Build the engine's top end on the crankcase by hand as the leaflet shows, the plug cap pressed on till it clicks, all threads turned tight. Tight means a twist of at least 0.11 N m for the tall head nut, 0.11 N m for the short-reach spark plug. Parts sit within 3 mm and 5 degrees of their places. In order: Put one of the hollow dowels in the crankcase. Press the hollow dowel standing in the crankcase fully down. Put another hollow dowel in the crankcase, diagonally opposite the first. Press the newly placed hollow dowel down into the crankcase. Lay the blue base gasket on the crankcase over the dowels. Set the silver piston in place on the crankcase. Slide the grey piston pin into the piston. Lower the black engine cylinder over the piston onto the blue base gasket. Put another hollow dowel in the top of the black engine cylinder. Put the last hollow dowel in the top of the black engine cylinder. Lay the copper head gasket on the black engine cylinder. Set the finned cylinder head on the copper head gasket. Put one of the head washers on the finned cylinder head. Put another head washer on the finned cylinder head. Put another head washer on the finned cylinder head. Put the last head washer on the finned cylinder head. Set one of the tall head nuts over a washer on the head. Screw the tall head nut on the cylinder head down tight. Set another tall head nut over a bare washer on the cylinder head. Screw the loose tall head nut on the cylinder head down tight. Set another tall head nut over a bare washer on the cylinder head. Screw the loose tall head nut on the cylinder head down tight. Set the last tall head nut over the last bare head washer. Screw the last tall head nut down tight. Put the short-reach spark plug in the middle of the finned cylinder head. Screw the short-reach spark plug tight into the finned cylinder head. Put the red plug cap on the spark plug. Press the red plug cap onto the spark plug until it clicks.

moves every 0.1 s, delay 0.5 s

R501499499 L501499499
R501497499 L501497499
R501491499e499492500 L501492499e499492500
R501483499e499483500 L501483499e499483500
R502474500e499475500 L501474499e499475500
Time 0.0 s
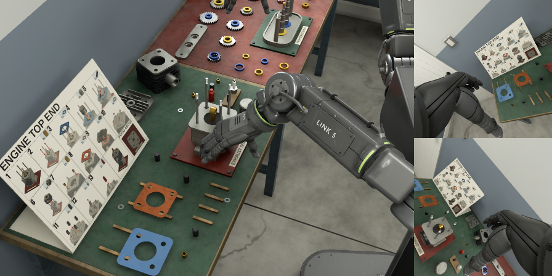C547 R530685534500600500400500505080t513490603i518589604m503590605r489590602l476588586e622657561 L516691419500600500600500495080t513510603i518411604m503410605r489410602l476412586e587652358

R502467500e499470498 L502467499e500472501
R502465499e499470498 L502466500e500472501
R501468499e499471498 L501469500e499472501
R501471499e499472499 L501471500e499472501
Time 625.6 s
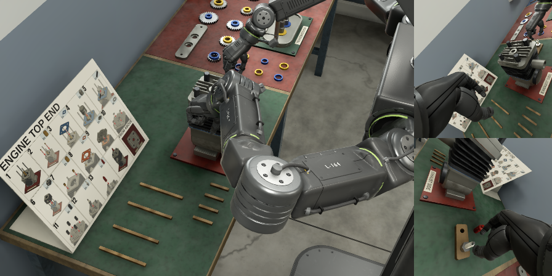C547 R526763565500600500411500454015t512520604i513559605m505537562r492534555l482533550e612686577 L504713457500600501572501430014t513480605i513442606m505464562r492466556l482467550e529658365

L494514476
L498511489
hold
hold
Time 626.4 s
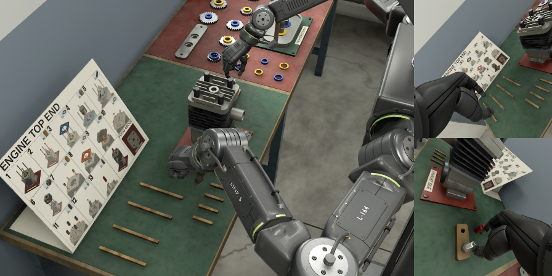C547 R526763565500600500411500453015t512520604i513559605m505537562r492534555l482533550e612686577 L495717424500600500579500439014t513480605i513442606m505464562r492466556l482467550e548675342

hold
R501499500 L501499501
R501499501 L502499501
L502499501
hold
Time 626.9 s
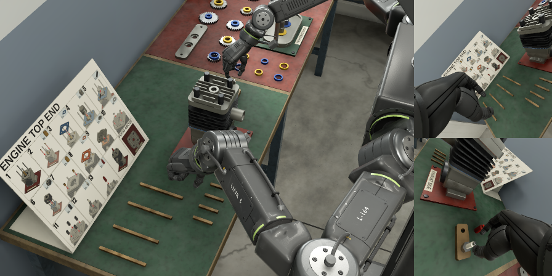C547 R526763565500600500411500453015t512520604i513559605m505537562r492534555l482533550e612686577 L495718423500600500579500439014t513480605i513442606m505464562r492466556l482467550e548675342

hold
L501499500
hold
hold
hold
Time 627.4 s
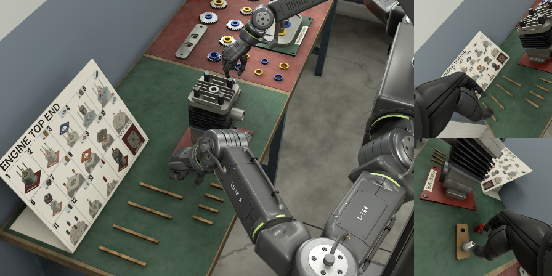C547 R526763565500600500411500454015t512520604i513559605m505537562r492534555l482533550e612686577 L495718424500600500579500439014t513480605i513442606m505464562r492466556l482467550e548675342

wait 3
R502505499501499500500
R502511499
R502515499
R501516499
R501515500
R501514500
R501509500
R501505500500500500500
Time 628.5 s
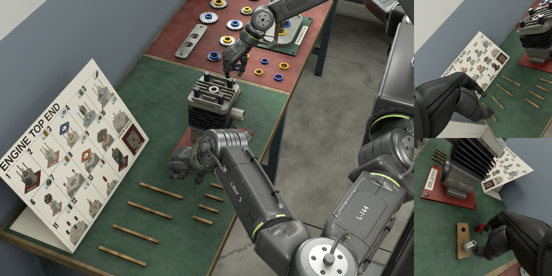C547 R526765565500600500412500453015t512520604i513559605m505537562r492534555l482533550e611687577 L495718424500600500579500439014t513480605i513442606m505464562r492466556l482467550e548675342

hold
R501500499
hold
hold
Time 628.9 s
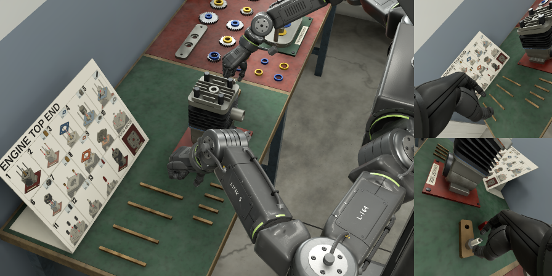C547 R526770565500600500412500453015t512520604i513559605m505537562r492534555l482533550e610690576 L495718424500600500579500439014t513480605i513442606m505464562r492466556l482467550e548675342

Rt500505500i500495500
hold
Ri500495500
Rt500504500i500495500
Ri500495500
